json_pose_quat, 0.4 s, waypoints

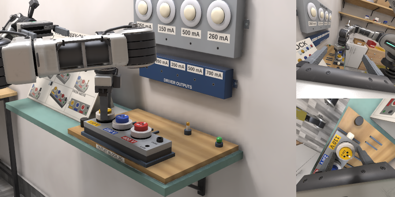R 421 -50 90, -2 2 -100, 65 76 0, 68. L 386 207 293, 8 -99 -7, -100 -8 1, 110. Camera -225 -1053 506, 60 74 -30, 78 -63 0
{"right": {"position": [0.421, -0.050, 0.090], "rotation": [0.014, -0.346, -0.938, -0.005], "gripper": 0.068}, "left": {"position": [0.386, 0.207, 0.293], "rotation": [0.466, 0.540, -0.493, 0.498], "gripper": 0.110}}

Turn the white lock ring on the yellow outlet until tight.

{"right": {"position": [0.421, -0.050, 0.088], "rotation": [0.001, 0.081, -0.997, 0.002]}, "left": {"position": [0.386, 0.206, 0.293]}}
